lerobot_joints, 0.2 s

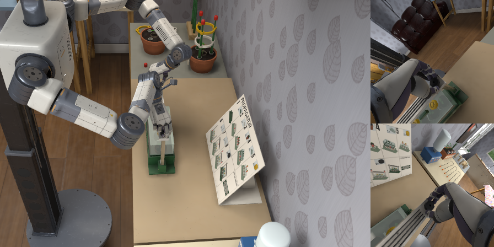R joints 63 8 -92 90 40 -114 140, 489 -18 1042, 0 0 -100, 50 -87 0, 24, tips 15 27 124, 24 67 126, 6 65 125, -10 43 56, -22 41 51. L joints 84 43 -114 85 107 -93 -151, 445 295 1042, 0 0 -100, 98 -18 0, 23, tips 15 -28 125, 25 -66 126, 6 -66 126, -10 -43 56, -22 -41 51. Torso joints 929. Camera 522 -1214 2295, 3 71 -71, 100 2 7
{"right_j1.pos": 63.1, "right_j2.pos": 7.6, "right_j3.pos": -92.0, "right_j4.pos": 90.1, "right_j5.pos": 40.3, "right_j6.pos": -114.5, "right_j7.pos": 140.2, "right_grip.pos": 25, "right_thumb_x.pos": 15.0, "right_thumb_y.pos": 27.1, "right_thumb_z.pos": 124.5, "right_index_x.pos": 24.1, "right_index_y.pos": 66.5, "right_index_z.pos": 125.7, "right_middle_x.pos": 6.3, "right_middle_y.pos": 65.2, "right_middle_z.pos": 125.2, "right_ring_x.pos": -9.8, "right_ring_y.pos": 43.5, "right_ring_z.pos": 55.6, "right_little_x.pos": -21.9, "right_little_y.pos": 41.4, "right_little_z.pos": 50.7, "left_j1.pos": 83.6, "left_j2.pos": 42.6, "left_j3.pos": -114.2, "left_j4.pos": 85.0, "left_j5.pos": 106.9, "left_j6.pos": -93.1, "left_j7.pos": -150.7, "left_grip.pos": 24, "left_thumb_x.pos": 14.9, "left_thumb_y.pos": -27.6, "left_thumb_z.pos": 124.7, "left_index_x.pos": 24.5, "left_index_y.pos": -65.7, "left_index_z.pos": 125.7, "left_middle_x.pos": 6.4, "left_middle_y.pos": -66.2, "left_middle_z.pos": 125.6, "left_ring_x.pos": -10.4, "left_ring_y.pos": -42.6, "left_ring_z.pos": 55.9, "left_little_x.pos": -21.9, "left_little_y.pos": -41.2, "left_little_z.pos": 50.9, "t1.pos": 929.2}

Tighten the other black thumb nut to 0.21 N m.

{"right_j1.pos": 68.9, "right_j2.pos": 11.4, "right_j3.pos": -98.4, "right_j4.pos": 97.9, "right_j5.pos": 40.3, "right_j6.pos": -106.6, "right_j7.pos": 131.8, "right_grip.pos": 34, "right_thumb_x.pos": 15.0, "right_thumb_y.pos": 21.6, "right_thumb_z.pos": 124.4, "right_index_x.pos": 24.1, "right_index_y.pos": 72.6, "right_index_z.pos": 125.7, "right_middle_x.pos": 6.3, "right_middle_y.pos": 71.3, "right_middle_z.pos": 125.1, "right_ring_x.pos": -9.9, "right_ring_y.pos": 43.7, "right_ring_z.pos": 55.4, "right_little_x.pos": -21.5, "right_little_y.pos": 41.4, "right_little_z.pos": 50.7, "left_j1.pos": 83.4, "left_j2.pos": 45.9, "left_j3.pos": -112.0, "left_j4.pos": 84.0, "left_j5.pos": 113.4, "left_j6.pos": -90.7, "left_j7.pos": -140.4, "left_grip.pos": 32, "left_thumb_x.pos": 14.9, "left_thumb_y.pos": -22.7, "left_thumb_z.pos": 124.6, "left_index_x.pos": 24.5, "left_index_y.pos": -71.8, "left_index_z.pos": 125.7, "left_middle_x.pos": 6.4, "left_middle_y.pos": -72.3, "left_middle_z.pos": 125.6, "left_ring_x.pos": -10.6, "left_ring_y.pos": -42.8, "left_ring_z.pos": 55.8, "left_little_x.pos": -21.1, "left_little_y.pos": -40.4, "left_little_z.pos": 51.6, "t1.pos": 929.8}
